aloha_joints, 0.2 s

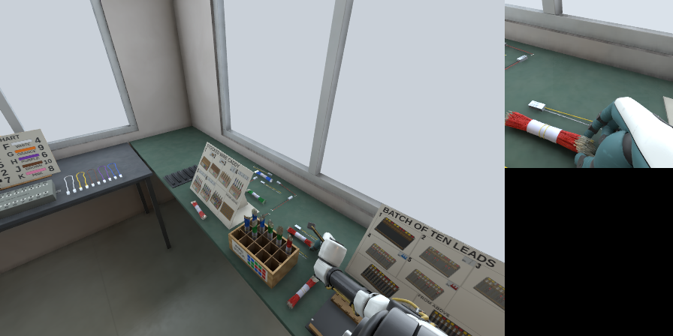R joints -8 41 60 -3 -29 115, 357 -661 801, 50 2 -87, 5 -100 0, 12, tips 15 27 124, 15 64 126, 6 44 70, -10 40 62, -21 39 57. Torso joints 448. Base. Head -40 32. Camera 59 -64 1573, 65 -55 -53, -64 -76 0
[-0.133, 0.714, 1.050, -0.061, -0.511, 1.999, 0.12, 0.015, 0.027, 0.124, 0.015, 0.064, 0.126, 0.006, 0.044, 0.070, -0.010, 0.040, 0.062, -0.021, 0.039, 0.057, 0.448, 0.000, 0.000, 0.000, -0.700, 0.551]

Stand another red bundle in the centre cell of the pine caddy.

[-0.206, 0.800, 1.226, 0.039, -0.665, 1.975, 0.00, 0.015, 0.032, 0.124, 0.016, 0.060, 0.125, 0.006, 0.044, 0.069, -0.010, 0.041, 0.063, -0.021, 0.039, 0.057, 0.448, 0.000, 0.000, 0.000, -0.698, 0.551]
